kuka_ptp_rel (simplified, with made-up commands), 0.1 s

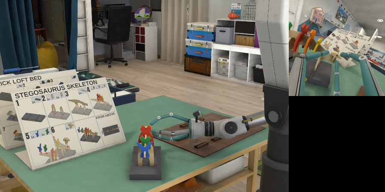R joints 14 31 -66 94 51 18 74, 526 82 862, 62 79 -1, 78 -62 -12, 38, tips 0 -38 199, 16 11 200, -17 9 200. Torso joints 461. Base. Camera -576 866 1377, 80 -54 -27, -56 -83 -1

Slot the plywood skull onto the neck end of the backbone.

PTP_REL {A1 -0.92, A2 1.01, A3 0.95, A4 1.76, A5 0.13, A6 -0.69, A7 -0.34}
GRIP(39.0)
